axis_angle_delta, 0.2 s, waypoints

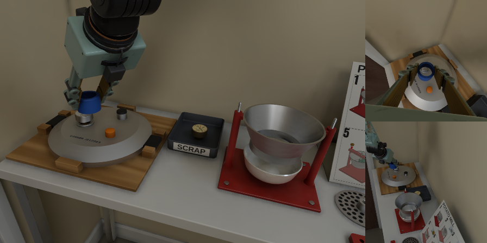R 791 -518 136, 52 -35 -78, -56 -83 0, 56. Camera 421 -17 425, 21 -84 -51, -96 -27 6

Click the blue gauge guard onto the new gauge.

position: 3.0 -1.9 0.4; rotation: -0.58 -0.82 0.04 1.2; gripper: 4.6
